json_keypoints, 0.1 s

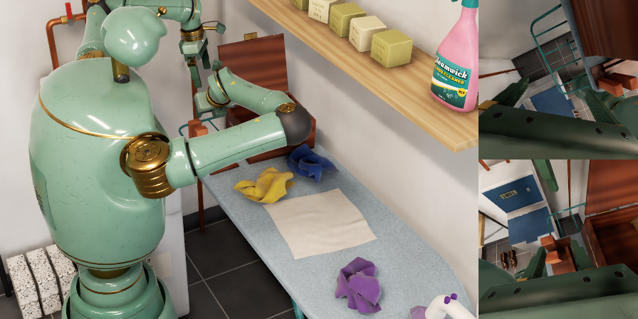R 360 120 1019, 4 67 -74, 100 -6 0, 49. L 418 310 1031, 14 -11 -98, -57 -82 0, 110. Base. Camera -237 -1411 2016, 33 74 -58, 91 -42 -1
{"right": {"points": [355.5, 40.4, 1108.3, 325.8, 122.6, 1019.1, 395.0, 118.2, 1019.0]}, "left": {"points": [400.8, 323.1, 1149.5, 380.8, 257.2, 1031.7, 455.2, 363.7, 1031.1]}, "base": [0.0, 0.0, 0.000]}

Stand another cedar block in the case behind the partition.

{"right": {"points": [341.4, 40.1, 1096.9, 304.6, 119.4, 1007.7, 373.9, 121.1, 1007.5]}, "left": {"points": [401.0, 323.0, 1149.4, 381.0, 257.1, 1031.6, 455.4, 363.7, 1031.1]}, "base": [0.2, -0.1, 0.000]}
